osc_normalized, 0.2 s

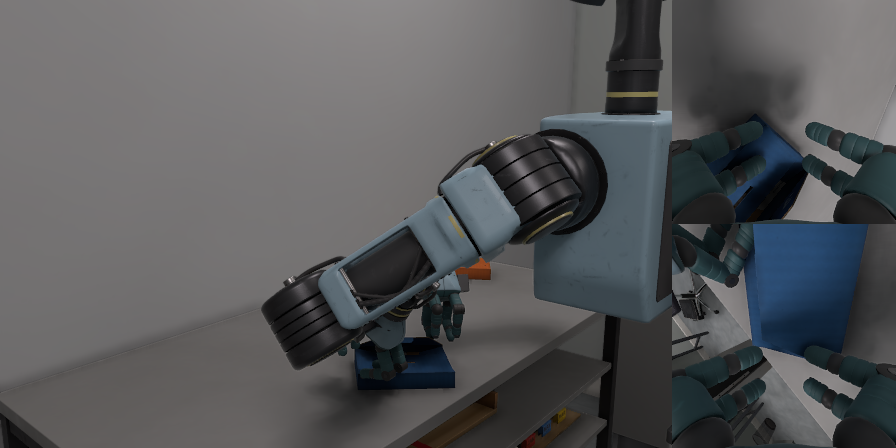R 364 -54 54, -34 33 -88, 63 -61 -47, 36, tips 19 -26 111, 19 26 110, -19 27 111, -19 -26 111. L 445 89 36, 53 5 -85, 84 11 53, 36, tips 19 26 110, 19 -26 111, -19 -25 109, -19 26 111. Base. Camera -268 865 496, 68 -70 -20, -72 -70 -1

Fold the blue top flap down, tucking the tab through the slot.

[-0.012, 0.010, -0.030, -0.031, -0.030, 0.002, 0.35, 0.000, 0.000, 0.000, 0.000, 0.000, 0.000, 0.000, 0.000, 0.000, 0.000, 0.000, 0.000, -0.010, 0.005, -0.002, 0.000, 0.000, 0.000, 0.35, 0.000, 0.000, 0.000, 0.000, 0.000, 0.000, 0.000, 0.000, 0.000, 0.000, 0.000, 0.000, 0.000, 0.000, 0.000]
